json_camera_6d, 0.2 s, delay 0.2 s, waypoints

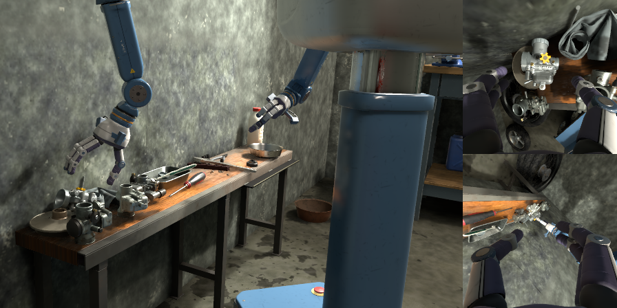R 83 -99 1460, -63 51 -59, 38 -46 -80, 53, tips 0 -36 146, 12 35 146, -12 34 146. L -352 49 1170, -50 87 7, 61 30 73, 104, tips 0 61 146, 12 -60 147, -12 -60 147. Camera 460, 5 -97 -23
{"right": {"position": [0.083, -0.099, 1.460], "rotation": [0.681, 0.726, -0.096, 0.379, -0.461, -0.802], "gripper": 0.053, "thumb": [0.000, -0.036, 0.146], "index": [0.012, 0.035, 0.146], "middle": [-0.012, 0.034, 0.146]}, "left": {"position": [-0.352, 0.049, 1.170], "rotation": [-0.614, -0.404, 0.678, 0.614, 0.296, 0.732], "gripper": 0.104, "thumb": [0.000, 0.061, 0.146], "index": [0.012, -0.060, 0.147], "middle": [-0.012, -0.060, 0.147]}}

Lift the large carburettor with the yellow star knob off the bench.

{"right": {"position": [0.083, -0.099, 1.461], "rotation": [0.681, 0.726, -0.097, 0.379, -0.461, -0.802], "gripper": 0.054, "thumb": [0.000, -0.036, 0.146], "index": [0.012, 0.035, 0.146], "middle": [-0.012, 0.035, 0.146]}, "left": {"position": [-0.363, 0.067, 1.175], "rotation": [-0.614, -0.403, 0.679, 0.614, 0.297, 0.731], "gripper": 0.104, "thumb": [0.000, 0.062, 0.145], "index": [0.012, -0.060, 0.147], "middle": [-0.012, -0.060, 0.147]}}
